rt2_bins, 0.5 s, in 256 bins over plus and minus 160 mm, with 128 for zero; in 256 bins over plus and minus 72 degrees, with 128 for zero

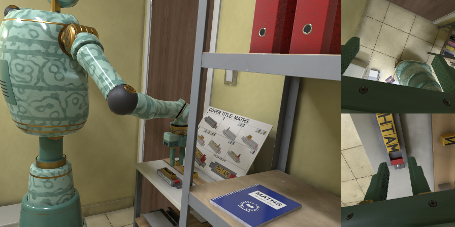R 329 -468 89, 0 -1 -100, 98 -19 0, 29. L 332 391 466, 43 -3 -90, -3 -100 2, 110. Base. Camera -382 -1201 481, 66 73 -19, 75 -66 7

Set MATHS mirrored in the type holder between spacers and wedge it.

0 168 46 140 129 128 131 176 128 128 128 128 128 128 0 128 128 128
